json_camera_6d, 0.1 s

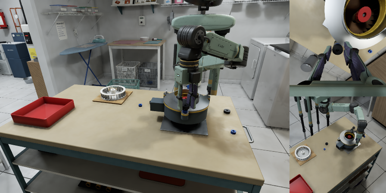R 157 28 661, 3 91 42, 92 -19 34, 37. Base. Camera 456, -3 -91 -42
{"arm": {"position": [0.157, 0.028, 0.661], "rotation": [-0.391, -0.379, 0.839, 0.920, -0.189, 0.343], "gripper": 0.037}, "base": [0.000, 0.000, 0.000]}

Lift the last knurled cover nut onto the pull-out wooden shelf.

{"arm": {"position": [0.157, 0.028, 0.661], "rotation": [0.087, -0.423, 0.902, 0.996, 0.010, -0.091], "gripper": 0.037}, "base": [0.000, 0.000, 0.000]}
